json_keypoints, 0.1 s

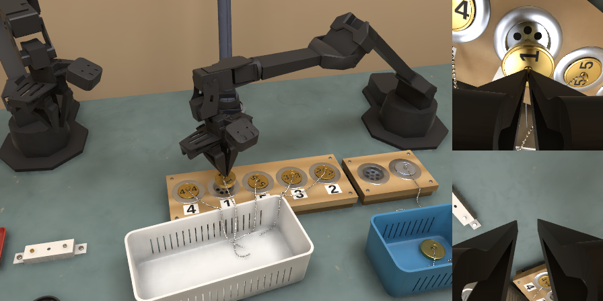R 246 -344 192, 2 2 -100, -94 33 -2, 16. L 294 -26 87, 17 17 -97, -54 84 5, 1. Camera 912 -71 667, -76 6 -64, 8 100 0
{"right": {"points": [243.5, -346.7, 311.7, 263.5, -350.2, 192.1, 229.2, -338.1, 191.5]}, "left": {"points": [273.8, -46.0, 203.3, 287.9, -17.1, 87.2, 299.4, -35.1, 86.1]}}

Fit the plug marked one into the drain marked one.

{"right": {"points": [243.6, -346.6, 311.8, 263.6, -350.0, 192.2, 229.4, -337.9, 191.6]}, "left": {"points": [265.2, -50.9, 192.5, 280.1, -20.8, 76.9, 291.4, -37.3, 75.8]}}
